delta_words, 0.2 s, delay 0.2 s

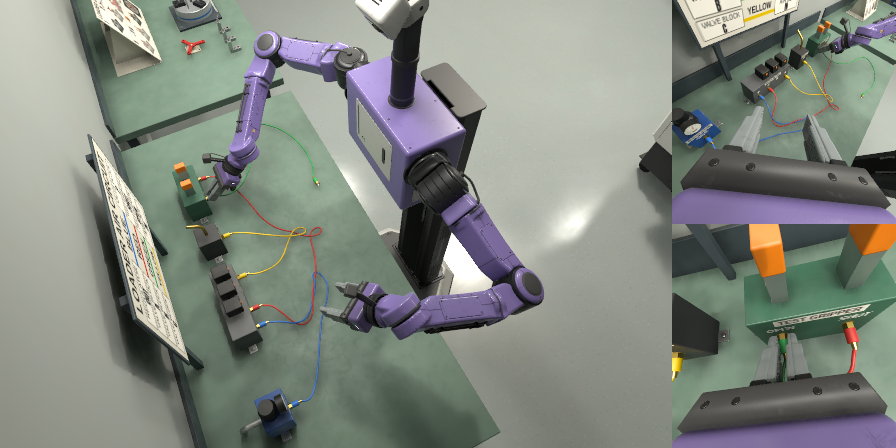R -477 1239 889, -65 70 -30, -42 0 91, 13. L -55 986 406, -70 59 41, 51 0 86, 57. Base. Camera 2155, -4 85 52, 100 5 0

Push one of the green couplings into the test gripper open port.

R right 2 away 1 tipaway 0 close 13 L right 1 B500500500
